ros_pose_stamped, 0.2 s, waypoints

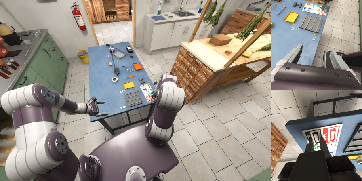R 401 -450 27, 30 -3 -95, 11 99 0, 24. L 405 42 183, 6 -68 -73, -100 0 -8, 94. Camera 9 -35 845, 53 -27 -80, -45 -89 0
right_pose: {position: {x: 0.4009, y: -0.4497, z: 0.0265}, orientation: {x: 0.055, y: 0.987, z: -0.008, w: 0.152}}
right_gripper: {position: 0.0241}
left_pose: {position: {x: 0.4048, y: 0.0419, z: 0.1828}, orientation: {x: 0.648, y: -0.668, z: 0.285, w: 0.229}}
left_gripper: {position: 0.0940}

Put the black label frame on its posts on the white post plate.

right_pose: {position: {x: 0.4024, y: -0.4408, z: 0.0463}, orientation: {x: 0.037, y: 0.988, z: -0.008, w: 0.150}}
left_pose: {position: {x: 0.4046, y: 0.0421, z: 0.1829}, orientation: {x: 0.648, y: -0.668, z: 0.286, w: 0.229}}
